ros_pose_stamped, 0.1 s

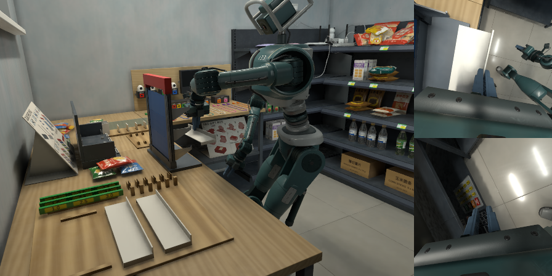R 260 -304 557, 52 -15 -84, -85 -15 -50, 17. L 417 -36 922, 10 -26 -96, -89 -46 3, 2. Base. Camera 338 1335 1274, 2 -96 -28, -100 -1 -4
right_pose: {position: {x: 0.2597, y: -0.3036, z: 0.5568}, orientation: {x: -0.713, y: 0.641, z: -0.256, w: 0.122}}
right_gripper: {position: 0.0174}
left_pose: {position: {x: 0.4166, y: -0.0358, z: 0.9221}, orientation: {x: 0.847, y: -0.512, z: 0.113, w: 0.085}}
left_gripper: {position: 0.0024}
base: {forward: 0.0000, left: 0.0000, turn_left: 0.000}

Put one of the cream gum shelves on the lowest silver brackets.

right_pose: {position: {x: 0.2596, y: -0.3035, z: 0.5569}, orientation: {x: -0.713, y: 0.641, z: -0.256, w: 0.123}}
left_pose: {position: {x: 0.4387, y: -0.0471, z: 0.9240}, orientation: {x: 0.844, y: -0.516, z: 0.136, w: 0.060}}
left_gripper: {position: 0.0003}
base: {forward: 0.0000, left: 0.0003, turn_left: 0.000}
